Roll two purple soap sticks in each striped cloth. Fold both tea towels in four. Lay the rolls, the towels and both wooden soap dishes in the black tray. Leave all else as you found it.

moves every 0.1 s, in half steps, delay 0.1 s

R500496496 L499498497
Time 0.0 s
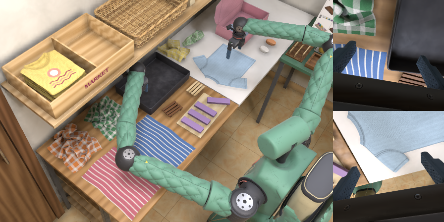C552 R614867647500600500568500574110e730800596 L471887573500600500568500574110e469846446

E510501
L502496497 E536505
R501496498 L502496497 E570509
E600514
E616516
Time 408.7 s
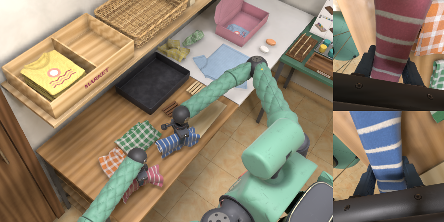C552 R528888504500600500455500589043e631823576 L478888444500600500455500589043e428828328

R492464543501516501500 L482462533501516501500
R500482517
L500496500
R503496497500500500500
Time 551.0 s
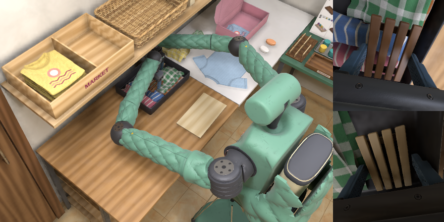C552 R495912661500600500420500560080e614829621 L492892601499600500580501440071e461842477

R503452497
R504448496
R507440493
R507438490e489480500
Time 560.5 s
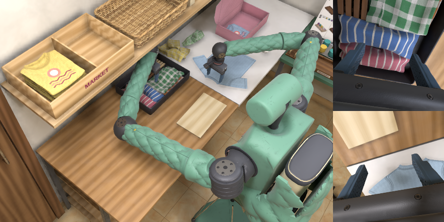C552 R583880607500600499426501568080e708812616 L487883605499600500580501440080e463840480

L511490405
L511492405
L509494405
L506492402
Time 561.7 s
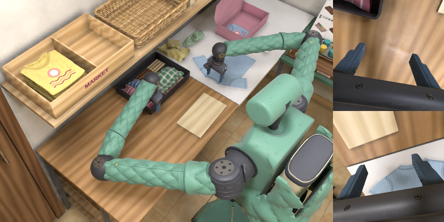C552 R583880607500600500426500568080e708812616 L490880546499600500580501440080e443845431

L490496393e487498407
L490496393
L487498390
L483496388
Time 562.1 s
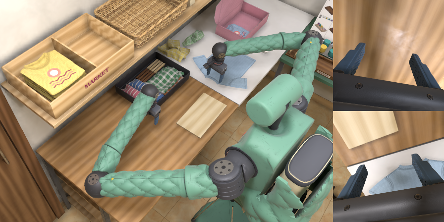C552 R583880607500600499426501568080e708812616 L489880525499600500580500440080e440844411

L482498390
L483498394
L488498429
L497498472
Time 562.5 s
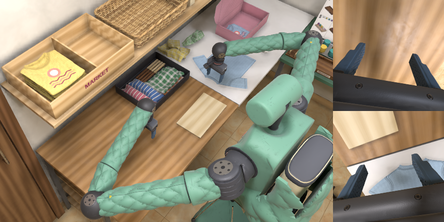C552 R583880607500600500426500568080e708812616 L485880503499600500580501440080e440842387

hold
hold
hold
hold
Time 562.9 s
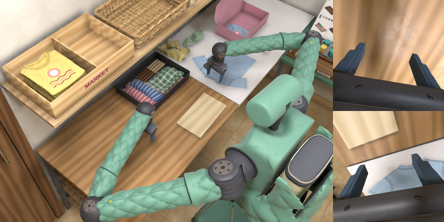C552 R583880607500600499426501568080e708812616 L485880500500600500580500440080e440841383

hold
hold
hold
hold
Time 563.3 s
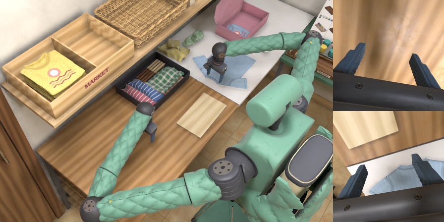C552 R583880607500600500426500568080e708812616 L485880500500600500580500440080e440841383

hold
hold
hold
hold
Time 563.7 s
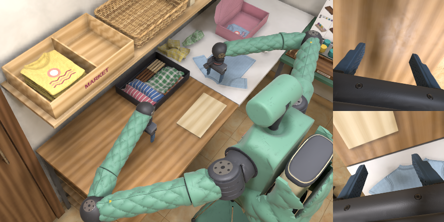C552 R583880607500600499426501568080e708812616 L485880500500600499580500440080e440841384

hold
hold
hold
hold
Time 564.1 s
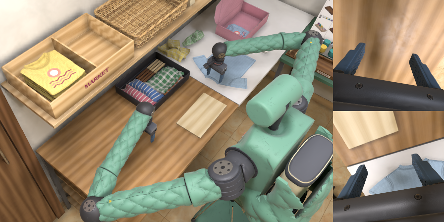C552 R583880607500600500426501568080e708812616 L485880500500600499580500440080e440841384

done
